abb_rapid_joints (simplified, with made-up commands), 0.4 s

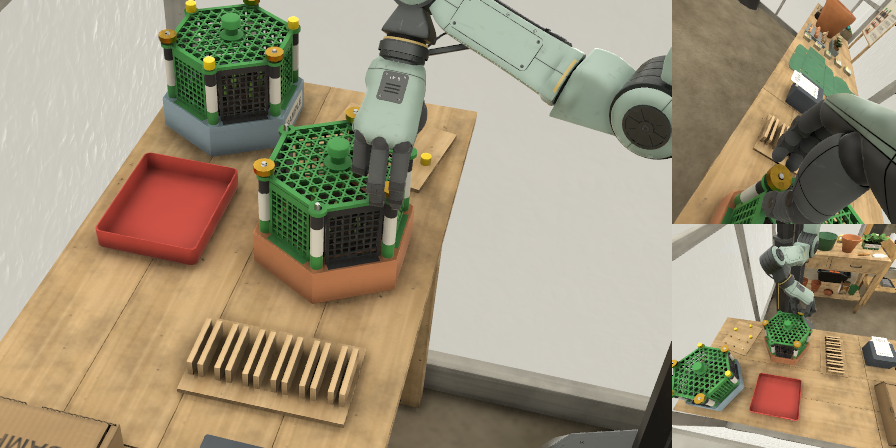R joints 69 15 90 40 -111 -94, 341 -359 188, 2 0 -100, 80 60 2, 35, tips 19 29 149, 31 83 150, 9 83 150, -13 49 79. Torso joints 834. Camera 1018 432 1038, -44 -60 -67, -82 57 3
MoveAbsJ [69.4,14.7,90.2,39.7,-111.0,-93.6], v10, fine, tool0;
g_MoveTo 34.8;
Set_thumb [19.2,29.4,149.1];
Set_index [31.2,83.4,150.0];
Set_middle [8.6,83.3,149.8];
Set_ring [-13.4,48.5,79.2];
Set_torso [833.8];

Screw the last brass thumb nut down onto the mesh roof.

MoveAbsJ [69.3,14.9,89.8,39.6,-111.3,-93.6], v10, fine, tool0;
g_MoveTo 33.1;
Set_thumb [19.1,32.0,149.1];
Set_index [31.2,81.8,150.0];
Set_middle [8.6,81.8,149.8];
Set_ring [-13.4,48.5,79.3];
